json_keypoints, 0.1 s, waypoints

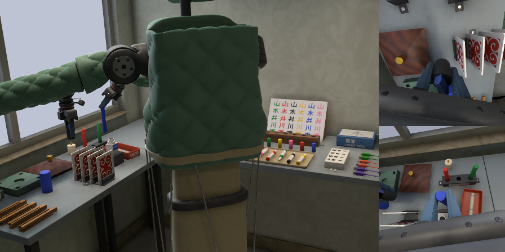R 649 318 296, 37 56 -74, 84 -55 0, 18. L 519 482 207, 0 0 -100, -90 -43 1, 34. Base. Camera -1462 374 771, 93 -22 -28, -24 -97 -5
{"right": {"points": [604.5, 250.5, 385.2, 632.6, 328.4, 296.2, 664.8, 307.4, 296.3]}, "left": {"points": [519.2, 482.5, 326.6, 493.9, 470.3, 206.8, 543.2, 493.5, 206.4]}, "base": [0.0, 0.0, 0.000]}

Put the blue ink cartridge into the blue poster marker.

{"right": {"points": [560.1, 225.3, 379.7, 585.0, 303.5, 290.4, 615.1, 286.1, 290.3]}, "left": {"points": [518.8, 481.9, 327.0, 498.2, 471.7, 207.2, 538.5, 491.1, 206.9]}}
